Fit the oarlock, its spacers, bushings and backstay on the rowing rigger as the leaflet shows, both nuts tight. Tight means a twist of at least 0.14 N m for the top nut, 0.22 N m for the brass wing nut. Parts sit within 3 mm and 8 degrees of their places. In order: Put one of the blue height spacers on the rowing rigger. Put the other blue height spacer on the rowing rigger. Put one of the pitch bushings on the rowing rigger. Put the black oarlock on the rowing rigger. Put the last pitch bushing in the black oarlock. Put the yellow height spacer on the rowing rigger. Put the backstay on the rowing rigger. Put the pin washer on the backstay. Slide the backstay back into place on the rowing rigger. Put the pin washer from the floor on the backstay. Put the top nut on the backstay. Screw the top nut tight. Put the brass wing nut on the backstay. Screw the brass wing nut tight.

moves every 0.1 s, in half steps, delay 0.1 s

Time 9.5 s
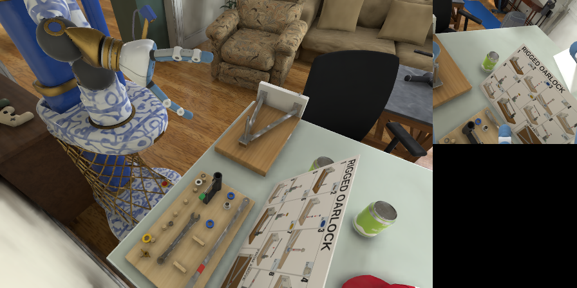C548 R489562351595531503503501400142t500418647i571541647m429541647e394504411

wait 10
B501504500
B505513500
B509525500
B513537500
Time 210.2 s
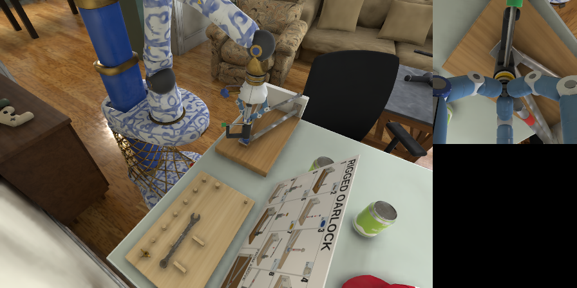C548 R530623389501600500553500585008t500488631i510506631m490506631e462531424

R500498500502602500500
R498498500500602500500
R498498500500602502500t500509493
R500498500500602502500
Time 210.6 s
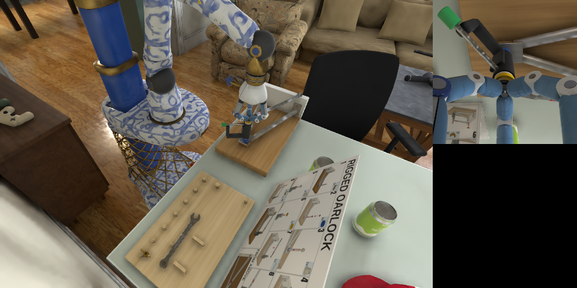C548 R530623389501600500598499522007t500488631i510506632m489506631e462531425

R498498500500602500500
R498498500500602500500
R498498500500602502500
R498498500500602502500t500509494i487493490m512492490
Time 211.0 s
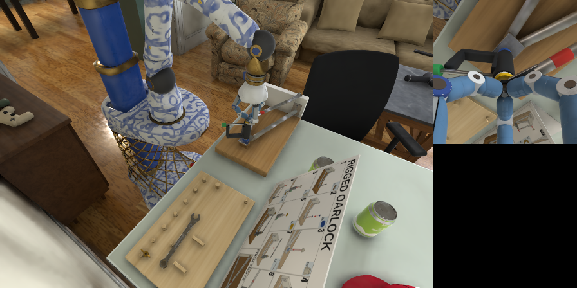C548 R530623389501600499585499447007t500488631i510506632m490506631e463531425

R498498500502602500500
R498498500502600500500
R498498500500600500500
R498498500500602500500
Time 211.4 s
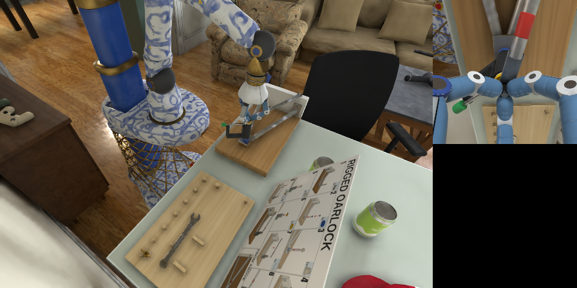C548 R530623389501600500523500403007t500488631i510506632m490506631e463531425

R500498502500602500500
R500498502500602502500
R500498500500602502500
R498498500500602500500
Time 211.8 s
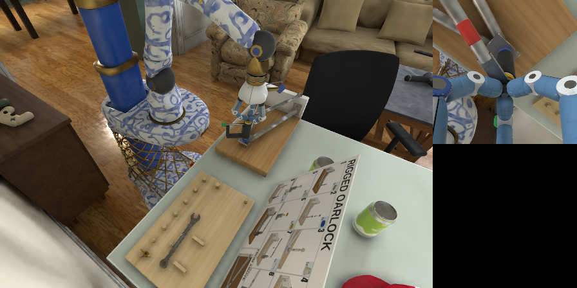C548 R530623389500600500447500415007t500488631i510506632m490506631e464531425

R498498500500602500500
R500498502500602500500t500508494
R500498502500602500500
R500498502500594500500t500506496i490495493m509494493
